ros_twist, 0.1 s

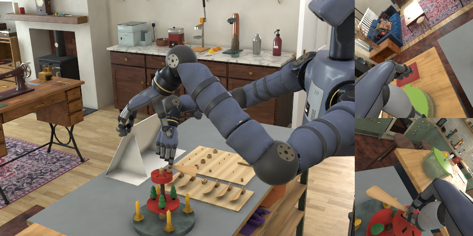R 572 -146 244, 11 9 -99, 3 100 9, 0, tips 16 37 125, 16 53 126, 7 44 68, -10 42 60, -22 41 54. L 611 225 521, 0 0 -100, -94 34 0, 96, tips 15 12 123, 21 -106 124, 4 -106 125, -13 -107 122, -28 -104 102. Base. Camera 511 1235 930, 2 -94 -35, -100 -1 -3

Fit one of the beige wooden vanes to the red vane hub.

right_twist: {linear: {x: -0.004, y: -0.005, z: -0.008}, angular: {x: 0.03, y: 0.15, z: 0.17}}
right_gripper: {position: 0.000}
right_thumb: {thumb_x: 0.000, thumb_y: 0.000, thumb_z: 0.000}
right_index: {index_x: 0.000, index_y: 0.000, index_z: 0.000}
right_middle: {middle_x: 0.000, middle_y: 0.000, middle_z: 0.000}
right_ring: {ring_x: 0.000, ring_y: 0.000, ring_z: 0.000}
right_little: {little_x: 0.000, little_y: 0.000, little_z: 0.000}
left_twist: {linear: {x: 0.000, y: 0.000, z: 0.000}, angular: {x: 0.00, y: 0.00, z: 0.00}}
left_gripper: {position: 0.096}
left_thumb: {thumb_x: 0.000, thumb_y: 0.000, thumb_z: 0.000}
left_index: {index_x: 0.000, index_y: 0.000, index_z: 0.000}
left_middle: {middle_x: 0.000, middle_y: 0.000, middle_z: 0.000}
left_ring: {ring_x: 0.000, ring_y: 0.000, ring_z: 0.000}
left_little: {little_x: 0.000, little_y: 0.000, little_z: 0.000}
cmd_vel: {linear: {x: 0.000, y: 0.000}, angular: {z: 0.00}}
